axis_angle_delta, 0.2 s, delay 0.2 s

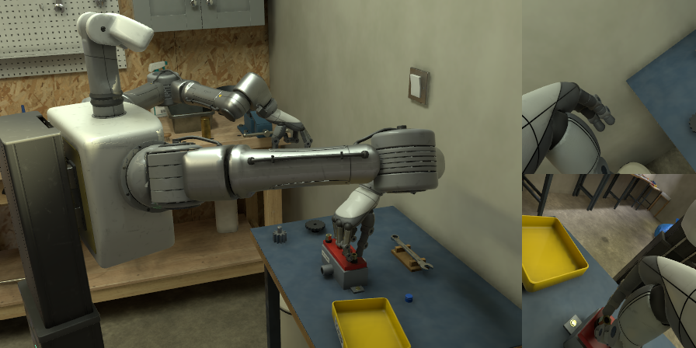R 484 -279 85, -1 -1 -100, -100 1 1, 5, tips 16 36 134, 17 65 135, 7 48 73, -11 44 65. L 606 127 182, 0 0 -100, -95 31 0, 67, tips 12 -9 134, 26 -92 136, 6 -93 136, -11 -44 71. Base. Camera -232 -1016 692, 50 78 -37, 83 -55 -4

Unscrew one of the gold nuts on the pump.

right position: 0.0 0.0 0.0; rotation: 0.01 -0.01 -1.00 53.0; gripper: 0.8; thumb: 0.0 -0.1 0.0; index: -0.1 0.1 0.0; middle: 0.0 0.0 0.5; ring: 0.0 0.0 0.5
left position: -0.1 0.0 0.0; rotation: 0.97 -0.21 0.08 0.1; gripper: 6.7; thumb: 0.0 0.0 0.0; index: 0.0 0.0 0.0; middle: 0.0 0.0 0.0; ring: 0.0 0.0 0.0
base: 0.0 0.0 0.0
